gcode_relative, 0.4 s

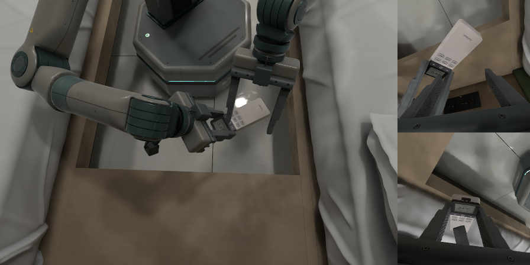R 573 -358 225, 17 58 -80, -96 27 0, 53. L 622 -322 264, 26 -45 -85, 86 50 0, 90. Camera 751 -549 849, -31 19 -93, 67 74 -7

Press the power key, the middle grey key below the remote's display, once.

T1 G91 G1 X0.0 Y0.0 Z0.0 A0.0 B0.0 C0.0 S42.2
T2 G91 G1 X0.1 Y0.1 Z3.0
